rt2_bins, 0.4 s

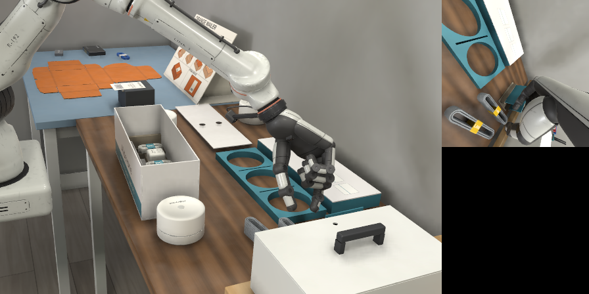R 670 -398 110, -19 -59 -78, 97 -1 -23, 20, tips 21 38 177, 21 95 178, 9 62 105, -14 58 93, -30 56 84. Base. Camera 119 -1203 655, 37 84 -41, 92 -38 5

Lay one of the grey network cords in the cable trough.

0 128 128 90 128 128 128 218 128 128 128 128 128 128 128 128 128 128 128 128 128 128 128 128 128 128
